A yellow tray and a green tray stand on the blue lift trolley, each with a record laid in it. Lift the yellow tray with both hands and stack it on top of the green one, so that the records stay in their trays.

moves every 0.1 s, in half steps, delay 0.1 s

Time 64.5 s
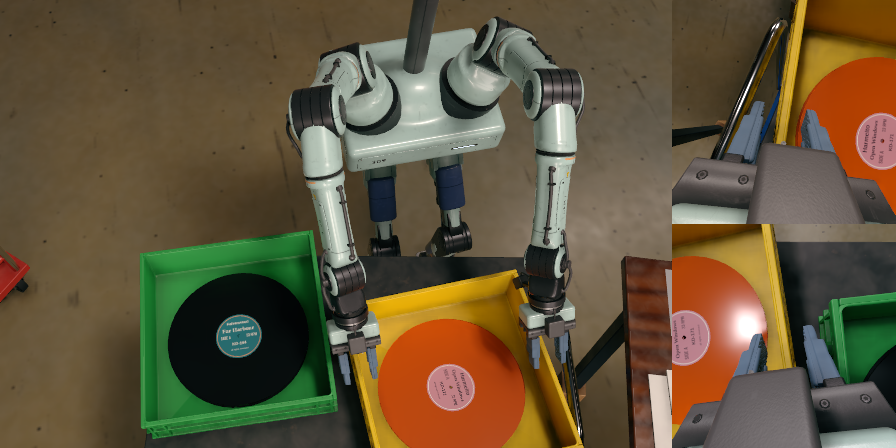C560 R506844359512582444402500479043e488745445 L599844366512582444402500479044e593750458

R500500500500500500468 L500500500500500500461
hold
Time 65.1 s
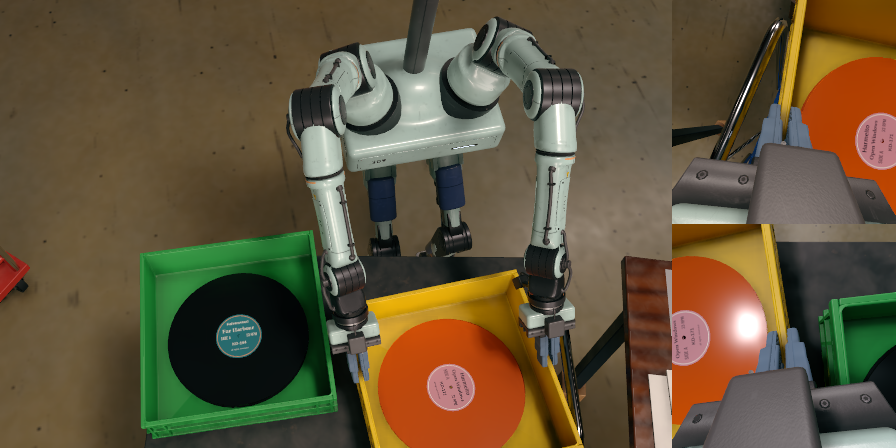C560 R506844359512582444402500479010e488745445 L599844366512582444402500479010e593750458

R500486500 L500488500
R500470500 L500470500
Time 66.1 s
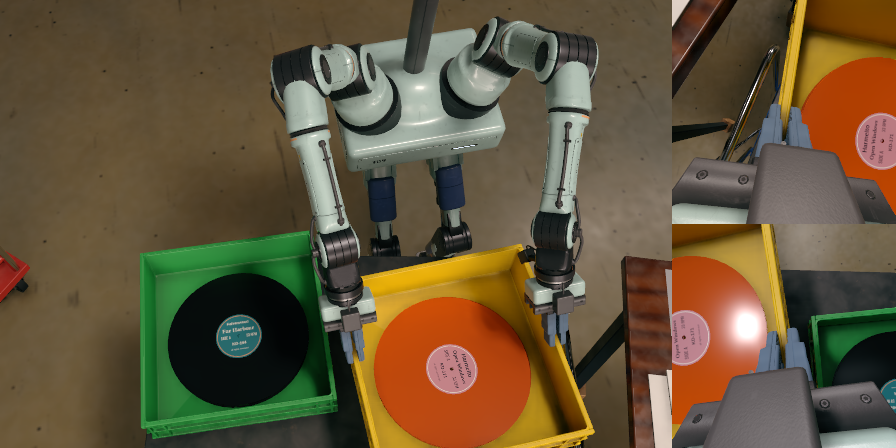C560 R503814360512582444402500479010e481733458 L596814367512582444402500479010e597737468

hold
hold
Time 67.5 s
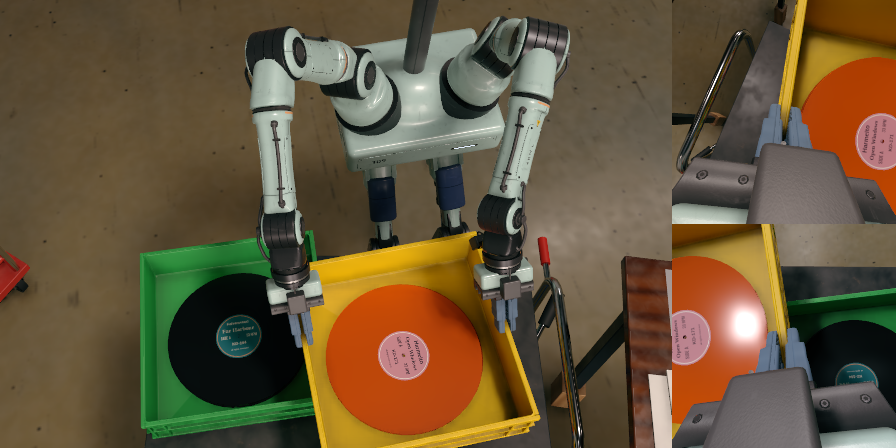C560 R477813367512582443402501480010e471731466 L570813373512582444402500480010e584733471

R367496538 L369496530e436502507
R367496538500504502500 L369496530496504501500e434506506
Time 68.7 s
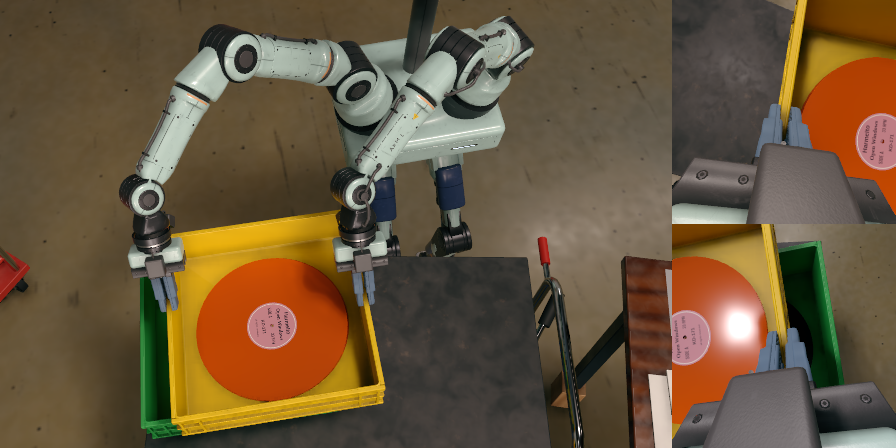C560 R410814385509581443401500484010e446742477 L503814388509582443401500484010e546744474

R393508532500504500500 L395506524
R420508526 L422508517
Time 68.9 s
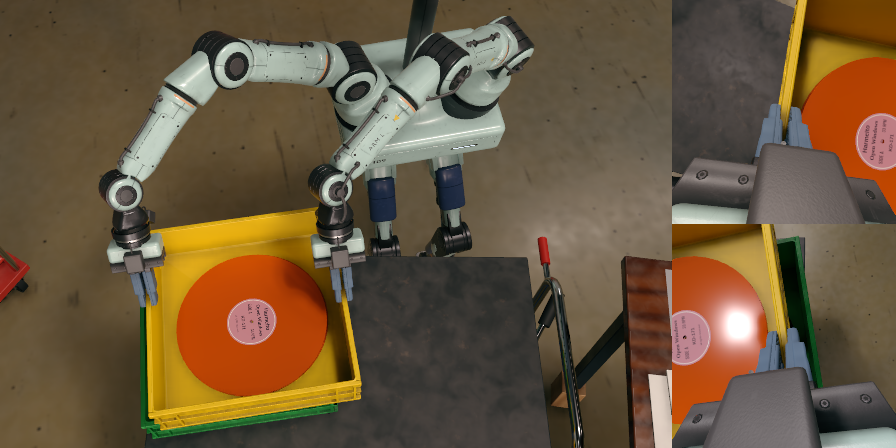C560 R401815388509581443401500485010e442747477 L494815390509582443401500485010e540749475

R447508517 L449506510
R473504509 L475504506
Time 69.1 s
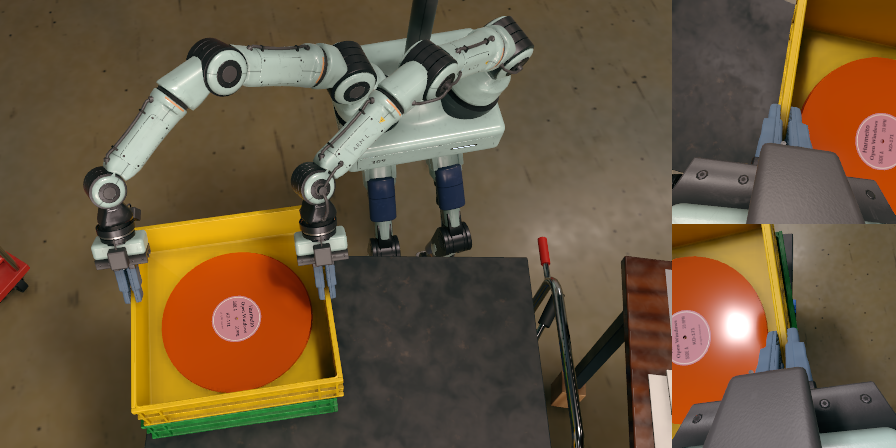C560 R395816390509581443401500485010e440750477 L488816391508582443401500485010e537753475

R489500505
L498496500
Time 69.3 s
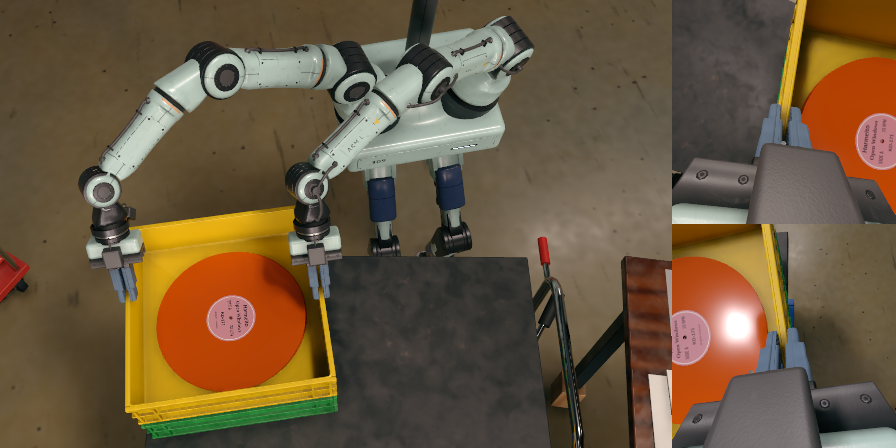C560 R394816390509581443401500485010e439751477 L487817391508582443401500486010e536754475

hold
hold
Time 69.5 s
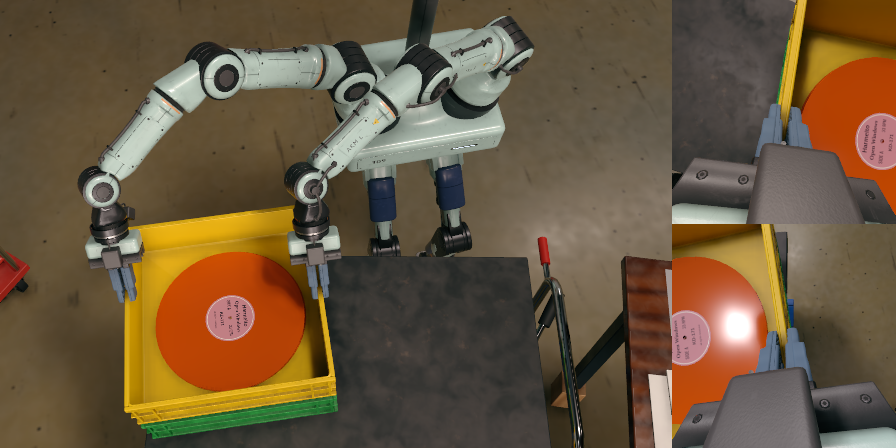C560 R394816390509581443401500485010e439751477 L487817391508582443401500486010e536754475

R500504502 L501502498498502500500
R500512500 L501510496
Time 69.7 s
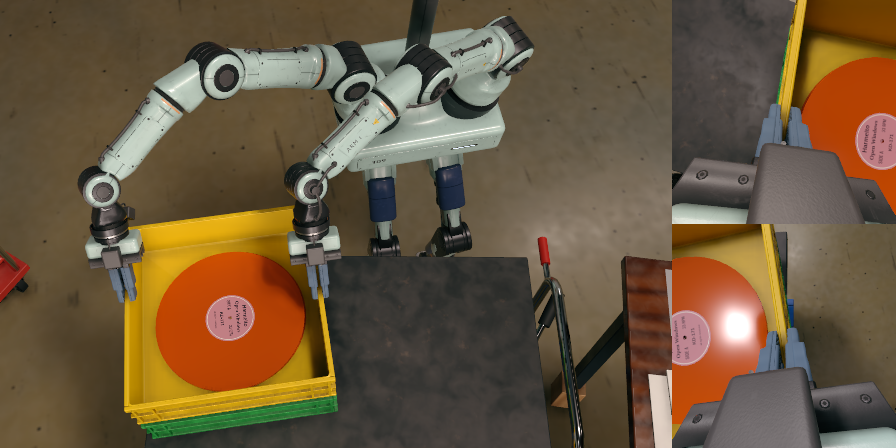C560 R394816390509581443401500485010e439751477 L487817391508582443401500486010e536754475

R500518500 L501518496
R500518500 L501518498
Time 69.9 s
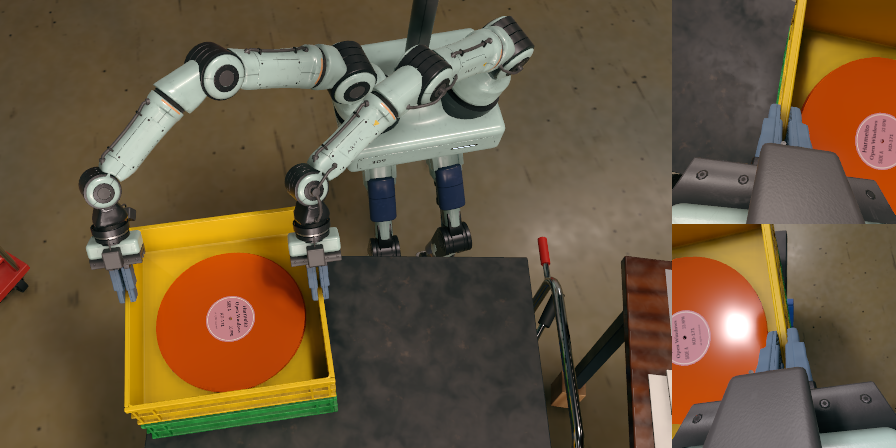C560 R394818390508581443401500486010e439751477 L487818391508582443401500486010e536755475

R500512502
hold
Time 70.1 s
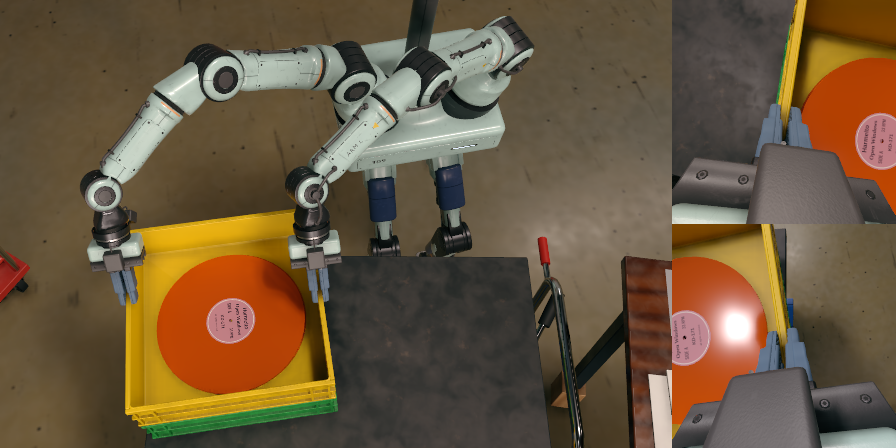C560 R394819390509582443401500486010e439752476 L487819391508582443401500486010e536755474

hold
hold
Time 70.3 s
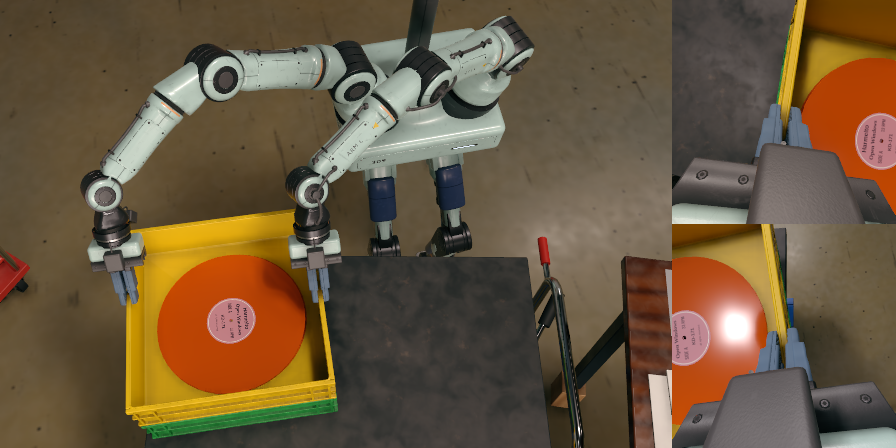C560 R394819390508581443401500486010e439752476 L487819391508582443401500486010e536755474

R500504500502500501540 L502506500502500500540
R500502500502500501540 L502506500502500500540
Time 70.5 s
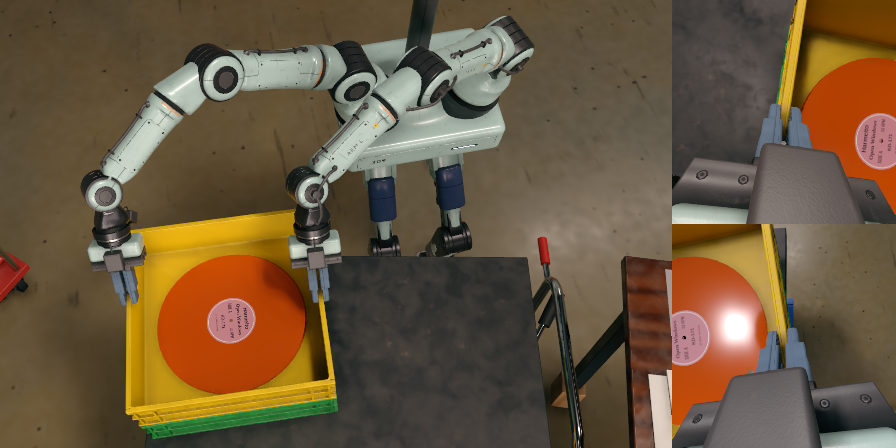C560 R394819390508581443401500486010e439752476 L487819391507582443401499486010e536755475

R500500500502500500540 L502504500502500500540
R502494500500500500500 L498496500500500500512
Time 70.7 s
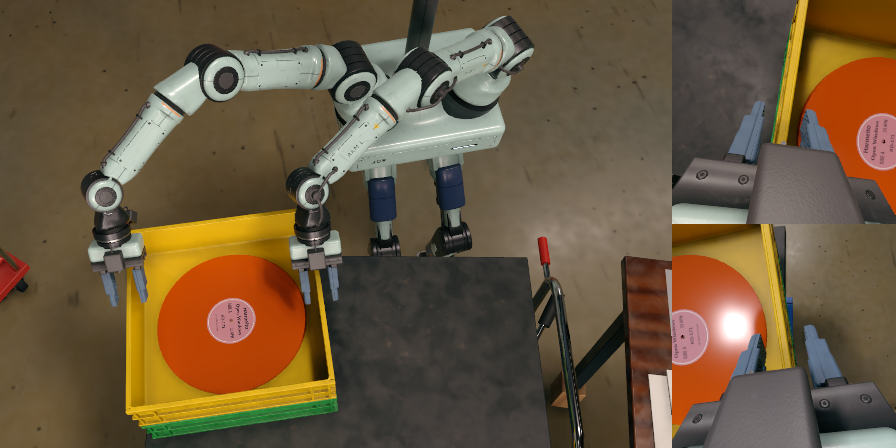C560 R394820390508582443401500486055e439752476 L487820391508582443401500486051e536756474

R501482506 L499482506
R503466514 L501464514
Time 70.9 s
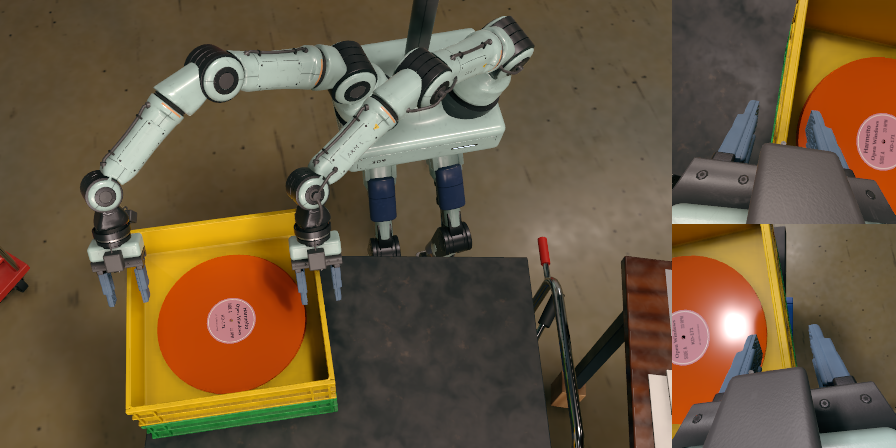C560 R394819390508582443401500486055e439752476 L487820391508582443401500486055e536756474

R509438529 L508438531
R517416543 L513416546
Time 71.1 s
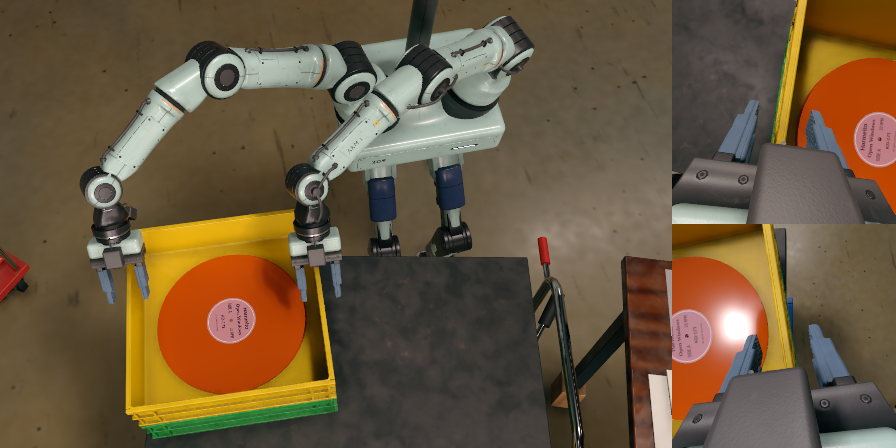C560 R394816391508582443401500486055e439751477 L487816392508582443401500486055e536755475

R526404557 L523404562
R532406564 L529406567
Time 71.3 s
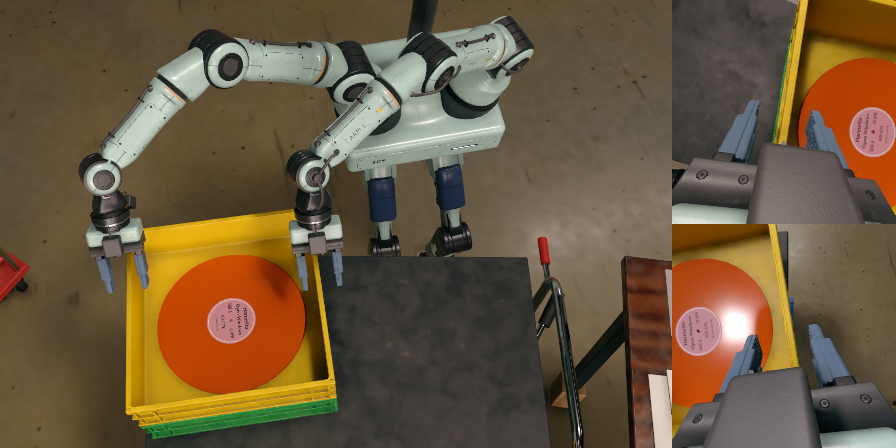C560 R396807396508582443401500486055e443743481 L489807397508582443401500486055e539745479

R533424558 L529426561
R527446543 L524448548
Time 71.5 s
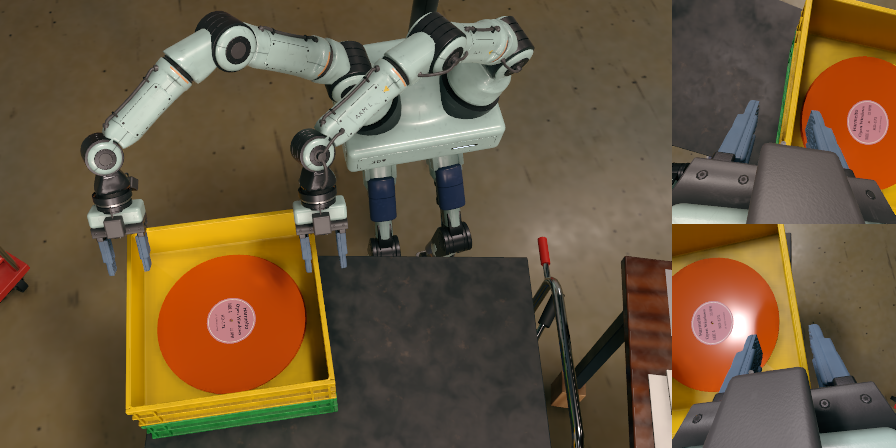C560 R398800402507582443401499486055e448736484 L491800403508582443401500486055e543738484

R517472527 L515472527
L507486513
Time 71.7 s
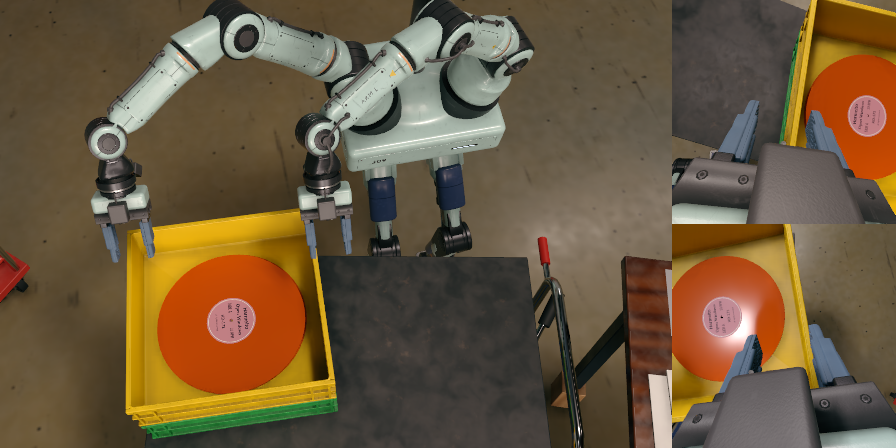C560 R400797404508582443401500486055e450734485 L493797405508582443401500486055e544736485

hold
hold
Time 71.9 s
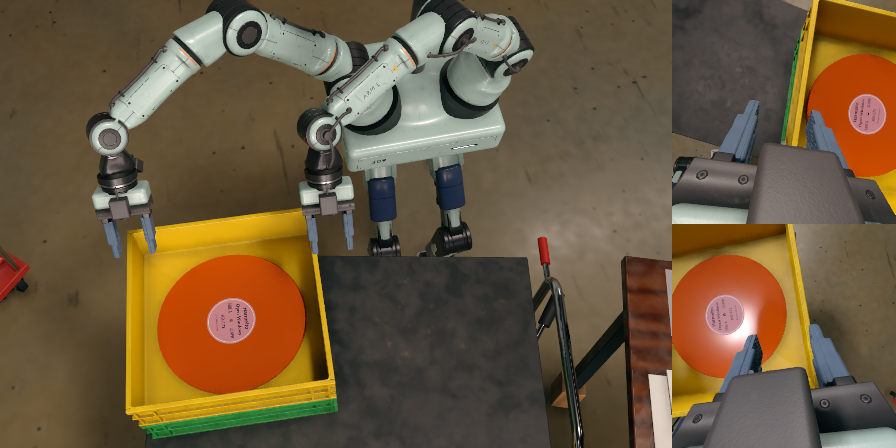C560 R401796405508582443401500486055e451732486 L493796406508582443401500486055e545734486

hold
hold
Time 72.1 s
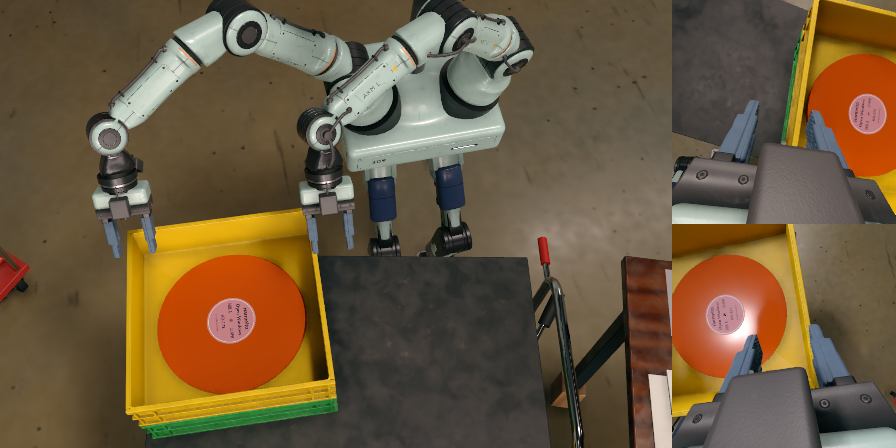C560 R401796405508582443401500486055e451732486 L493796406508582443401500486055e545734486

hold
hold
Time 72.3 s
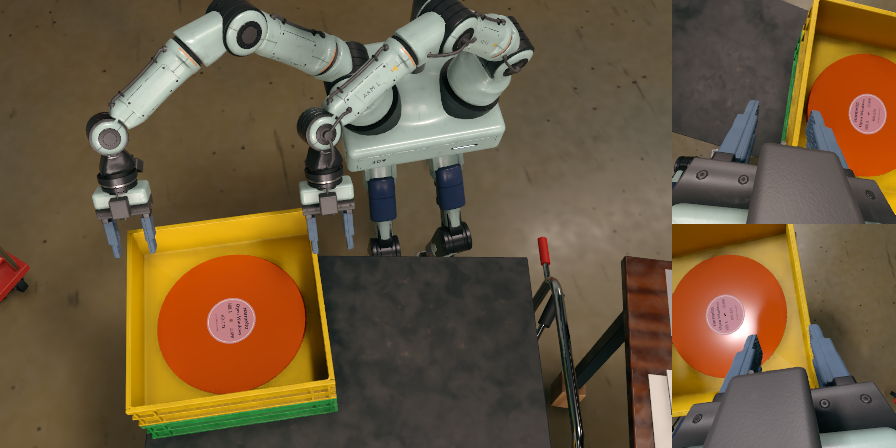C560 R401796405508582443401500486055e451732486 L493796406508582443401500486055e545734486

hold
hold
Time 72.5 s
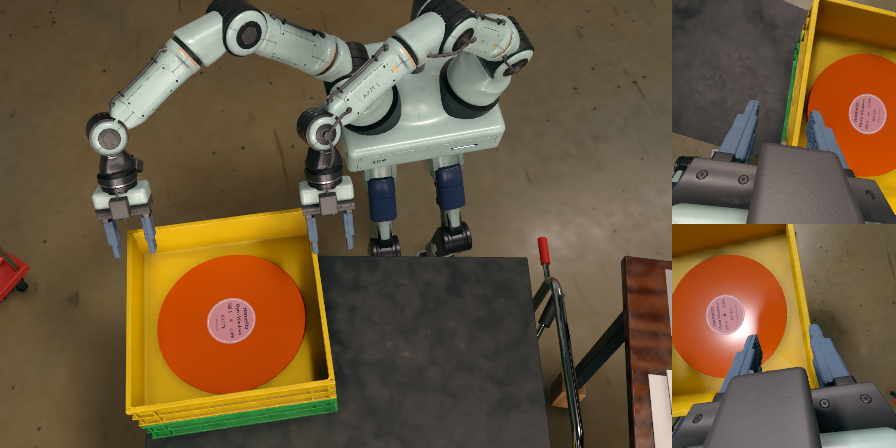C560 R401796405508582443401500486055e451732486 L493796406508582443401500486055e545734486

hold
hold
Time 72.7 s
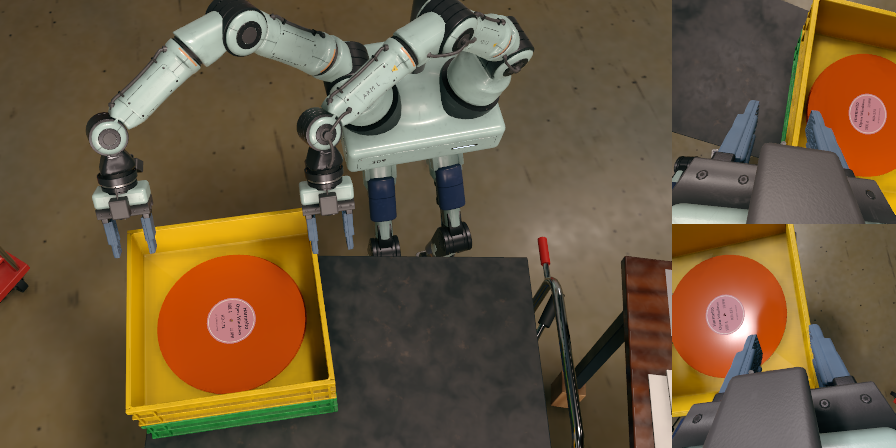C560 R401796405508582443401500486055e451732486 L493796406508582443401500486055e545734486

hold
hold
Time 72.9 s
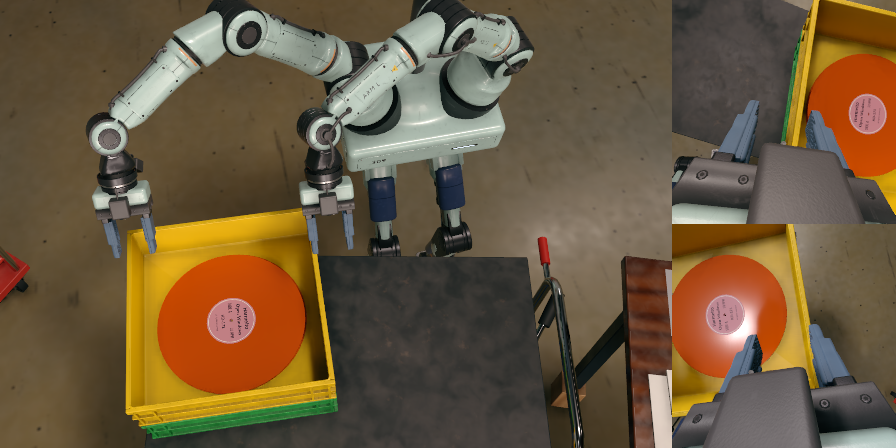C560 R401796405508582443401500486055e451732486 L493796406508582443401500486055e545735486

hold
hold
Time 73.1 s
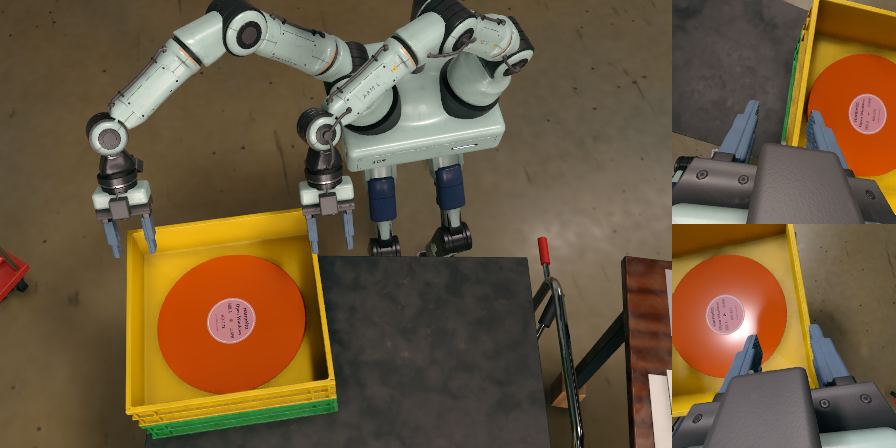C560 R401796405508582443401500486055e451732486 L493796406508582443401500486055e545735486

hold
